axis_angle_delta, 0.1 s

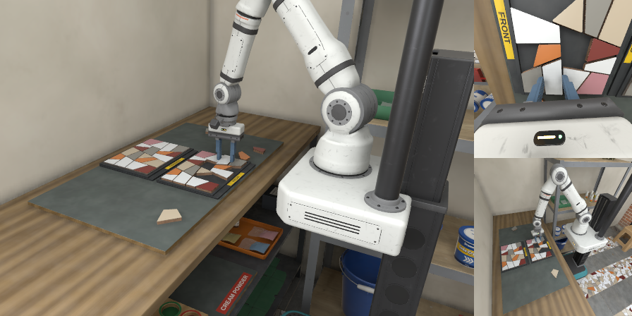R 456 -85 41, 0 0 -100, 99 14 0, 37. Base. Camera -115 985 573, 41 -82 -40, -89 -46 4

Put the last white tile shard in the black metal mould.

position: 0.0 0.0 0.0; gripper: 5.1
base: 0.0 0.0 0.0
